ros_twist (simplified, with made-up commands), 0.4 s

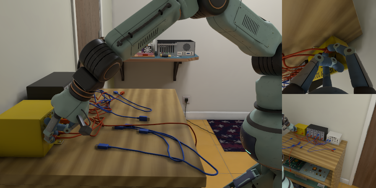R 654 294 871, 58 -16 -80, 81 23 54, 20, tips 0 28 103, 13 -3 142, -10 -6 139. Base. Camera 405 944 1160, 2 -96 -26, -100 -2 -1

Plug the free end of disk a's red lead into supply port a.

twist: {linear: {x: -0.029, y: 0.002, z: -0.004}, angular: {x: 0.00, y: 0.00, z: 0.00}}
gripper: {position: 0.004}
thumb: {thumb_x: 0.000, thumb_y: 0.000, thumb_z: 0.000}
index: {index_x: 0.000, index_y: 0.000, index_z: 0.000}
middle: {middle_x: 0.000, middle_y: 0.000, middle_z: 0.000}
cmd_vel: {linear: {x: 0.000, y: 0.000}, angular: {z: 0.000}}
